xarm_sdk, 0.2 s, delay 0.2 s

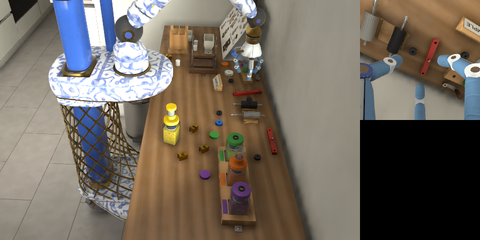R 558 68 148, 0 -1 -100, -2 100 -1, 65, tips 0 -40 146, 35 21 146, -35 20 146. Base. Camera 339 -1257 943, -4 77 -63, 100 7 1
arm.set_servo_cartesian([558.3, 68.5, 147.6, -179.7, -0.1, -178.7])
arm.set_gripper_position(388)
arm.move_thumb(0.0, -40.3, 146.3)
arm.move_index(34.7, 20.5, 146.3)
arm.move_middle(-35.3, 20.3, 146.0)
base.move(0.0, 0.0, 0.0)

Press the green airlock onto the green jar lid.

arm.set_servo_cartesian([571.1, 170.3, 131.0, -180.1, 0.0, -176.7])
arm.set_gripper_position(392)
arm.move_thumb(0.0, -40.3, 146.4)
arm.move_index(35.0, 20.6, 146.3)
arm.move_middle(-35.4, 20.4, 146.0)
base.move(0.0, -0.1, 0.0)
